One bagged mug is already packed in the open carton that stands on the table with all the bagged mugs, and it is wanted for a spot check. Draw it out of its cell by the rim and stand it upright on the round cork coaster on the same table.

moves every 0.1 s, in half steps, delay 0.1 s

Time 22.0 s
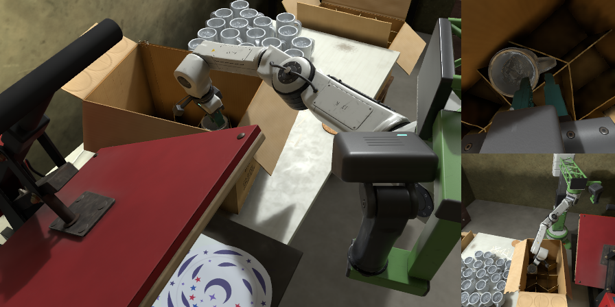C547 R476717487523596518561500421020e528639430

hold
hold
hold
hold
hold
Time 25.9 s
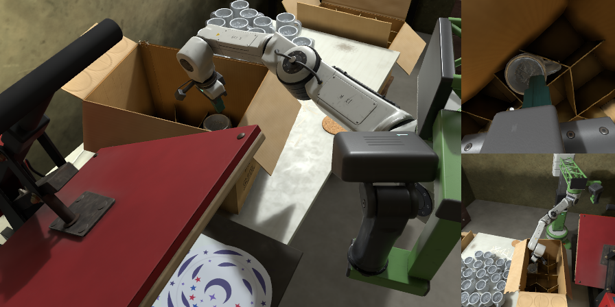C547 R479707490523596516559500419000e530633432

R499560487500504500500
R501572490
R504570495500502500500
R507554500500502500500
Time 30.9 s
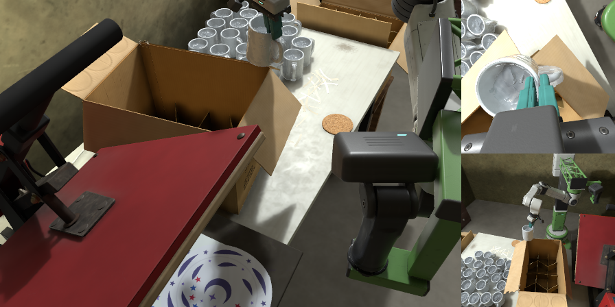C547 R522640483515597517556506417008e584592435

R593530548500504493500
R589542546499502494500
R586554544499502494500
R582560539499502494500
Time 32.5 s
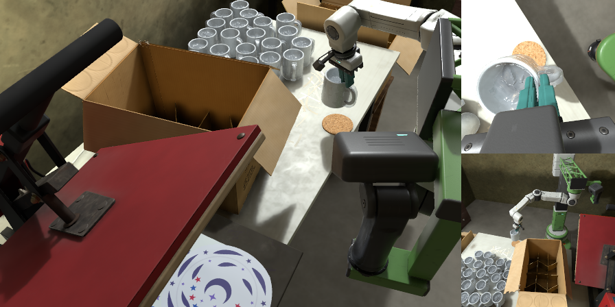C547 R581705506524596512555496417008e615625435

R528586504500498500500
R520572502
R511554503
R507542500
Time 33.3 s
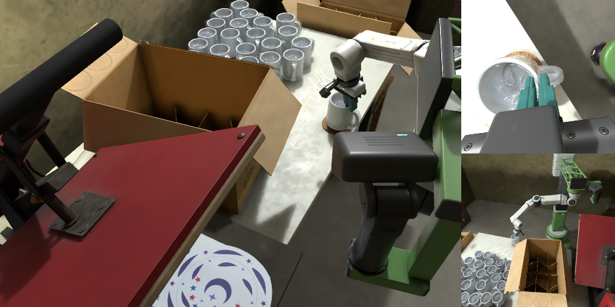C547 R588729507524596512556496417008e615641436

hold
R499502498
hold
R500502500500500500500
hold
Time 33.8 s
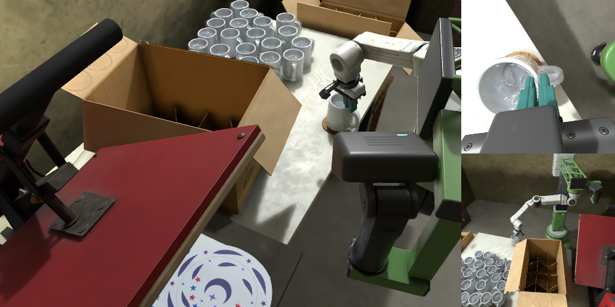C547 R588730507524596512556496417008e614642436

R500498500
hold
hold
hold
R500500500500500500514
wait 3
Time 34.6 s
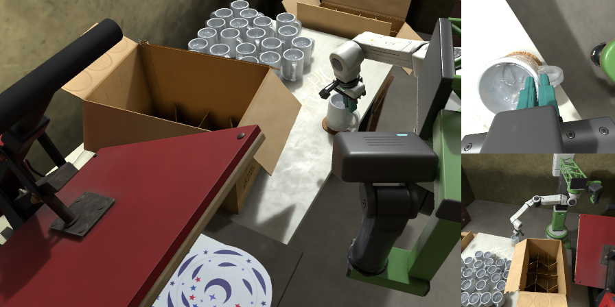C547 R588730507525596512556496417011e614642436

hold
hold
R500498500
R496490498
R493476497503500501500
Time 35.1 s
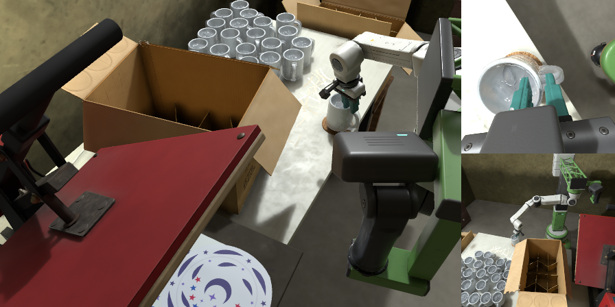C547 R588730507524596512556496417022e614642436

R491462496508498505500
R490450495513498506500
R490446495522496510500
R492450495529496513500
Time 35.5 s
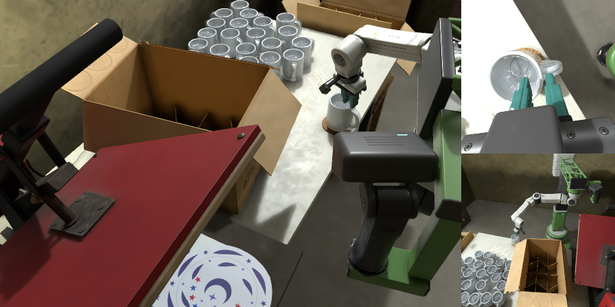C547 R586723507522596517557502418022e618636434

R496456493533496515500
R494462494533496515500
R497468495532494513500
R500474496529494513500
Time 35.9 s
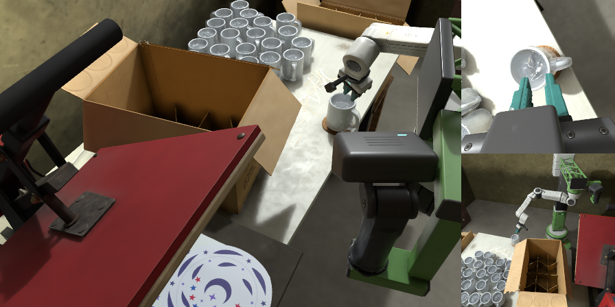C547 R584712505511590543558529424022e631629427

R501480497523496511500
R501486497516498507500
R499492498509500504500
R500496500
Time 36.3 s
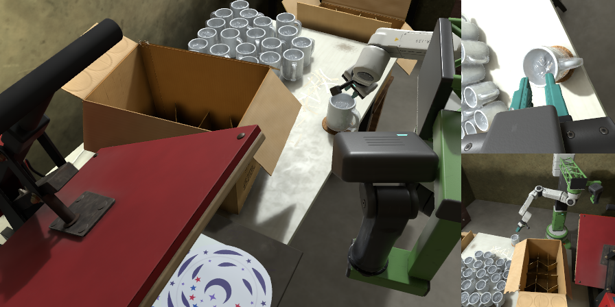C547 R584708505504582557558544431022e638627421

hold
hold
hold
hold
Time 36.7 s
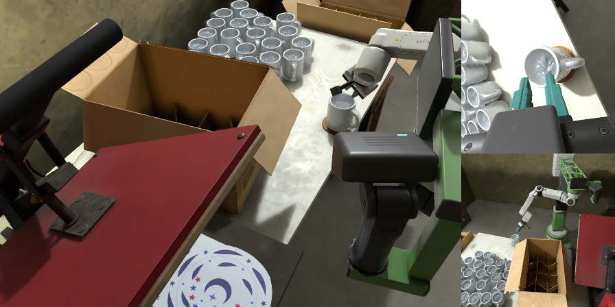C547 R584708505504582557557545432022e639627420

hold
hold
hold
hold
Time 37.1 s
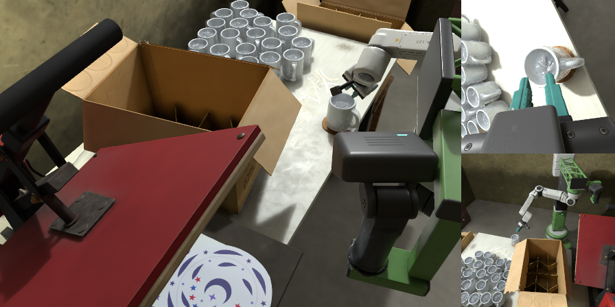C547 R584708505504582557557545432022e639627420

done
